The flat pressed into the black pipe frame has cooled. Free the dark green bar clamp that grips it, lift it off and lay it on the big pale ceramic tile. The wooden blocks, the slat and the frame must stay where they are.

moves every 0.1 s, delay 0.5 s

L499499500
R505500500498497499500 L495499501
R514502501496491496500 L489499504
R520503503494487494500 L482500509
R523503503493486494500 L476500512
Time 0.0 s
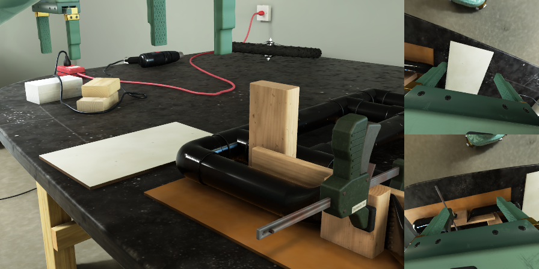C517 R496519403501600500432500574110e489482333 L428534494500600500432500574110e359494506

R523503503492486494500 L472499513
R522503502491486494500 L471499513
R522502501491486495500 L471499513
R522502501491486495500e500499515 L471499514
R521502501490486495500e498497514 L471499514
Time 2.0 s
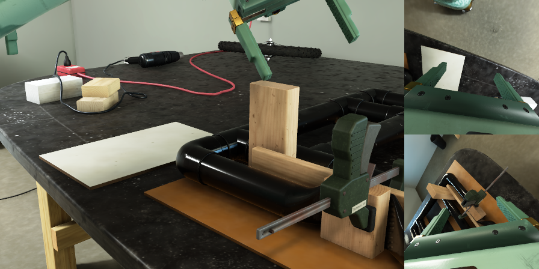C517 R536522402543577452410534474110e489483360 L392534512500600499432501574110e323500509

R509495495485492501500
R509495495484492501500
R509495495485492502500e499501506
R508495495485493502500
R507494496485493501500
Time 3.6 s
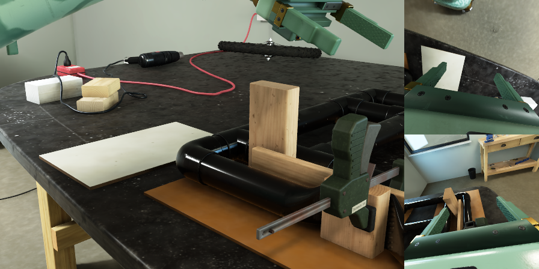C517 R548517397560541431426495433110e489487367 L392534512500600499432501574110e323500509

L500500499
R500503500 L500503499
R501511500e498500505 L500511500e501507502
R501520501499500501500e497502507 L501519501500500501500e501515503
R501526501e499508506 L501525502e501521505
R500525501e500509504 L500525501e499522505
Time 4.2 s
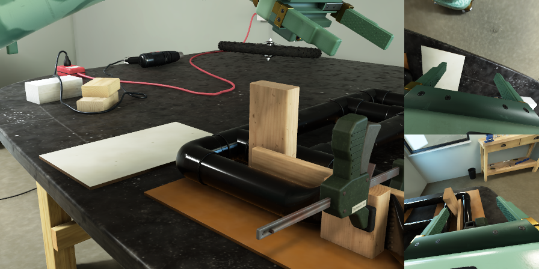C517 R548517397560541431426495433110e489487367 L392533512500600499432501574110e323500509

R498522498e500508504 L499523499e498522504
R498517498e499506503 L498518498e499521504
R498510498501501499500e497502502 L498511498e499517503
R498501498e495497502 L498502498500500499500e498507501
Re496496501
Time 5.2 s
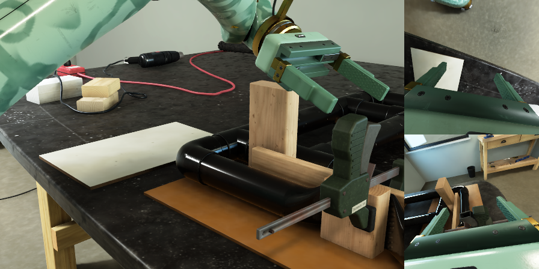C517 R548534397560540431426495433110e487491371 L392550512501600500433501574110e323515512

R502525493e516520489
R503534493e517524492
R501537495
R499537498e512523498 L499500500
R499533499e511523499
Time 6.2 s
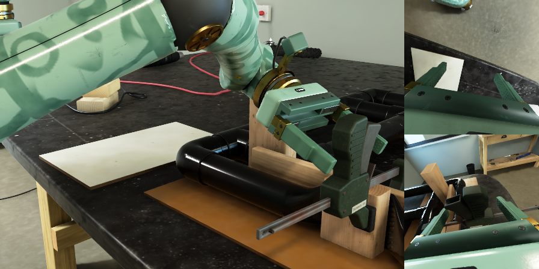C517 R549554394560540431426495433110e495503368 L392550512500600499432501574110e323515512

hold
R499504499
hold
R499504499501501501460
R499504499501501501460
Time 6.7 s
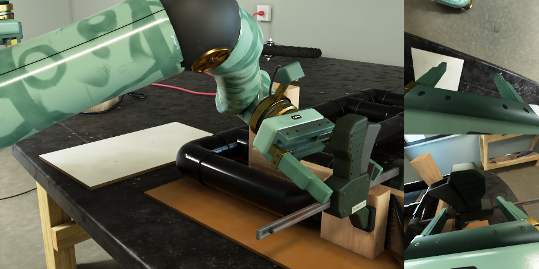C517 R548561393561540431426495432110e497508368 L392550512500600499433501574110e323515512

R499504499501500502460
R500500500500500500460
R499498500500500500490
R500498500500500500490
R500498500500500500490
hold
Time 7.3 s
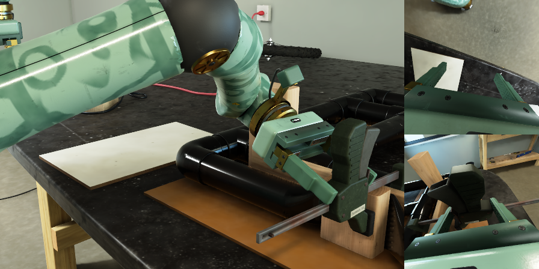C517 R548563393560541431426495433083e497508368 L392550512500600499433501574110e323515512

hold
hold
hold
R494498494
R487498488
R481497483
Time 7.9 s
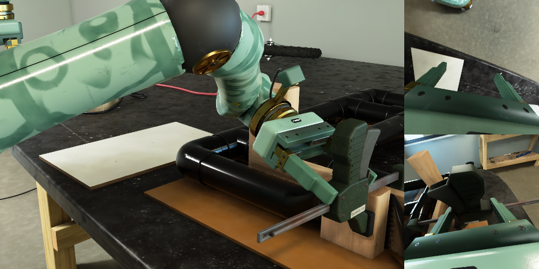C517 R548563393560541431426494433083e497508368 L392550512500600499433501574110e323515512

R478496481
R478497480
R479497480
R481497483e497490487
R485496487e499495489
R496490497501500500500
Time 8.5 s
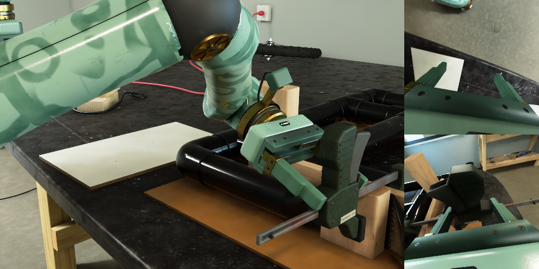C517 R542562388560540431426495433083e497504365 L392550512500600499433501574110e323515512

R505481506501500499500
R506467507502500498500
R503456507503500499500
R501459513507500503500
R501471521511500507500
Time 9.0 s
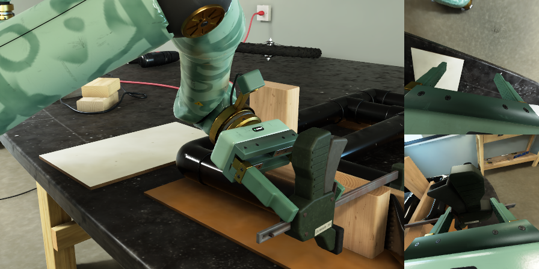C517 R533560380560541431426494433083e495498357 L392550512500600499433501574110e323515512

R501484526513500510500e502503500
R501492527513500510500
R501495527514500510500
R500495528514501511500
R500495529514501511500
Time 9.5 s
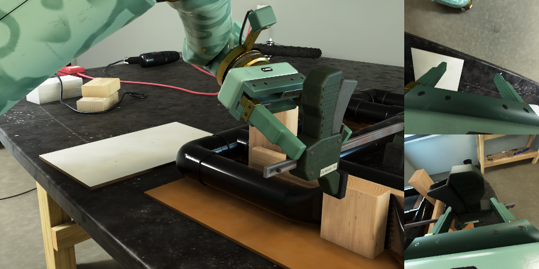C517 R535542387556552435426495432083e490491355 L392550512500600499432501574110e323515512

R500495529514500510500
R499495529514500510500
R498494529514501511500
R497494530514501511500
R494495531515501511500
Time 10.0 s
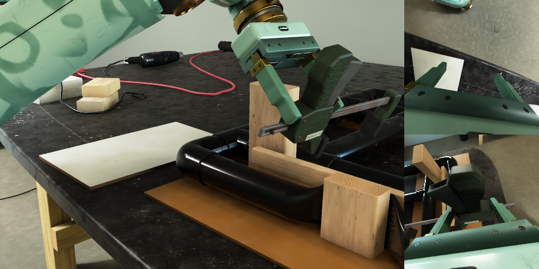C517 R536539403540578451427495432083e492494360 L392550512500600499433501574110e323515512

R490495531514501511500
R486494532514500511500
R481495534514500511500
R476495535514501511500
R471496536514501511500
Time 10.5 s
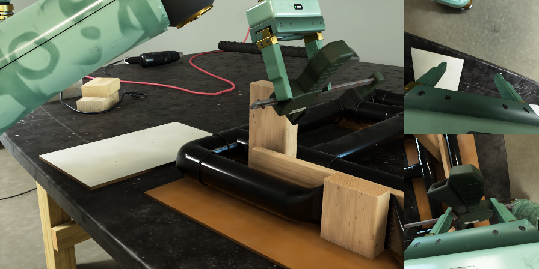C517 R535537419520594474428496431083e492498369 L392550512500600500433501574110e323515512

R465496538514500511500
R462497539514500512500e503513507
R460498539514501512500e505519508
R460502538512501510500e505522508
R459505537511500509500e504522511
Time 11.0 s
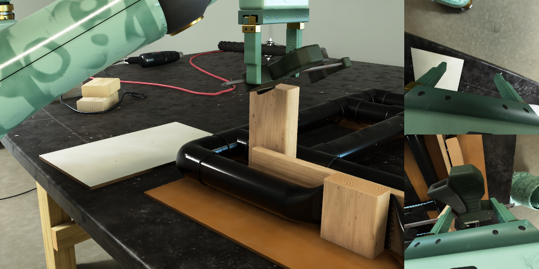C517 R524535439497600499428498430083e490500379 L392550512500600499433501574110e323515512

R458509536509500507500e501519510
R459514534507500505500e499515511
R461519532505500504500e497514513
R462522529503500502500e495514515
R463525528502500500500e493515516
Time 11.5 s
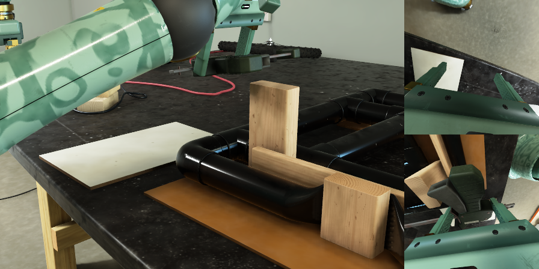C517 R505536458479596520428499430083e491507383 L392550512500600499433501574110e323515512

R463526527e491514517
R463528527e488513520
R463528527e485513522
R463527527e482514523
R464527526e480514523
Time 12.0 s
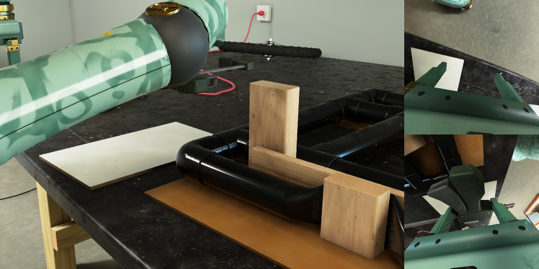C517 R482548478471591528428499431083e489518393 L392550512500600499433501574110e323515512

R466529525e478514523
R470530524e478516520
R475531521e479517518
R479531518e480517515
R485528514e483515512
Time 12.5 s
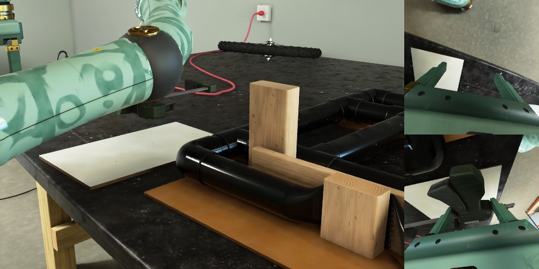C517 R461564494471591528428499430083e479525406 L392550512500600499433501574110e323515512

R490523509501500499500e487512508
R495513504
hold
hold
hold
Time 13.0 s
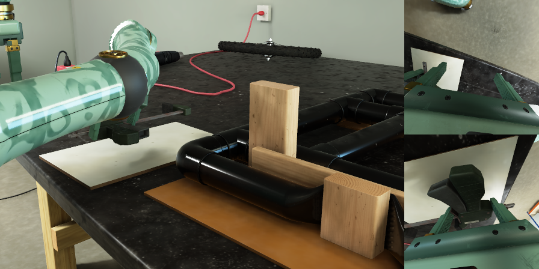C517 R449580504471591528428499430083e469533415 L392550512500600499433501574110e323515512

R500498500502500499500
hold
R500501500
R500507500
R500512500
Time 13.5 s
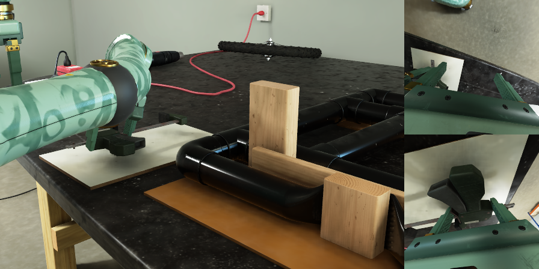C517 R447585506471591528428499430083e465536418 L392550512500600499433501574110e323515512

R500513500
R500511500
R500508500
R500504500
hold
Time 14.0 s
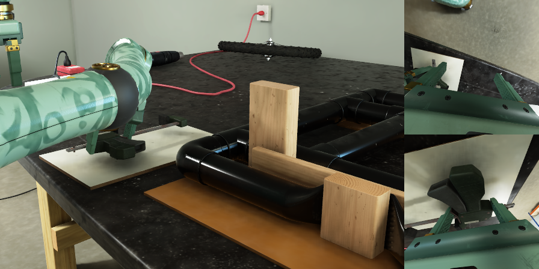C517 R447588506471591529428499430083e465537418 L392550512500600499433501574110e323515512

hold
R500500499499500501527
hold
R499499499
R500498499
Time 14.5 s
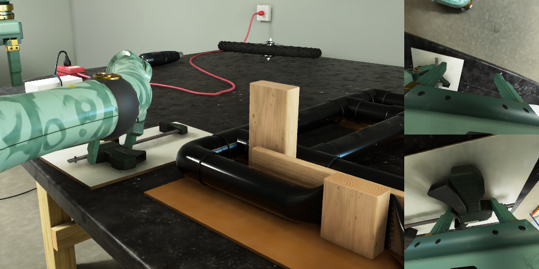C517 R447593506472591530428501430083e465541417 L392550512500600499433501574110e323515512

R502490497
R504479493
R501467489
R494459486e516474490
R483457485
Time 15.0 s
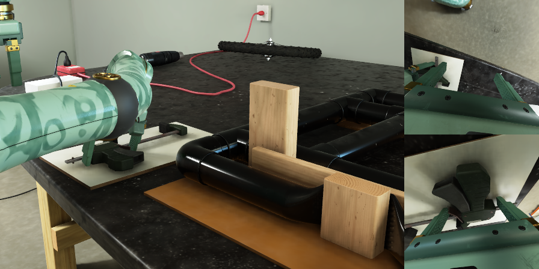C517 R447593506471591529428500430110e465541417 L392550512500600499433501574110e323515512

R475459486
R476466488
R482475491
R491487495
hold
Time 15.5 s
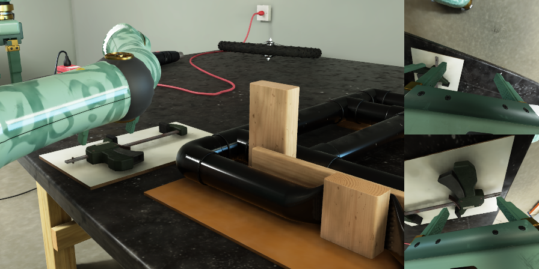C517 R445575501471591530428500430110e472530413 L392550512500600499433501574110e323515512

R499499500
hold
R500499499500500499500
hold
hold
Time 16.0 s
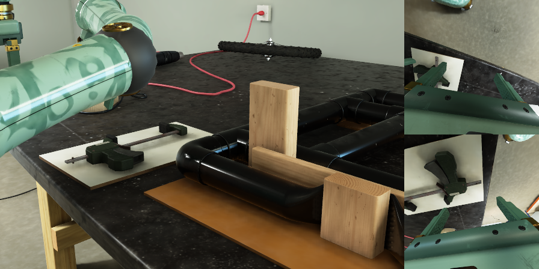C517 R437564497471591529428500430110e473523411 L392550512500600499433501574110e323515512

hold
hold
hold
hold
hold
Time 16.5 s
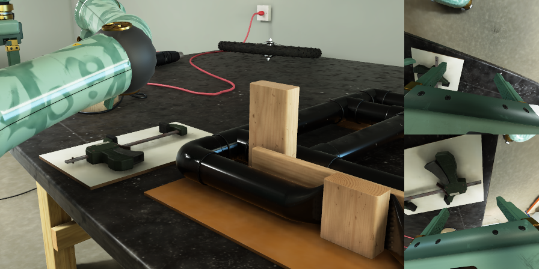C517 R437564497472591529428500430110e473523412 L392550512500600499433501574110e323515512

hold
hold
hold
hold
hold
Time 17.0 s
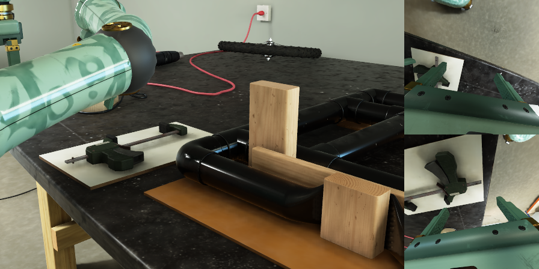C517 R437564497472591529428500430110e473523412 L392550512500600499433501574110e323515512

hold
hold
hold
hold
hold
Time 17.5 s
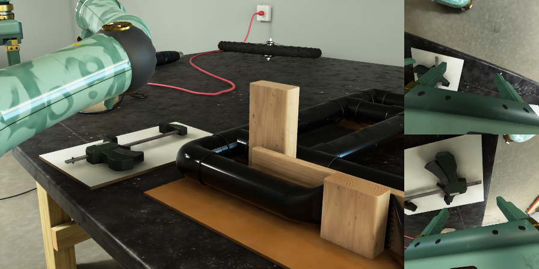C517 R437564497472591529428500430110e473523412 L392550512500600499433501574110e323515512

done
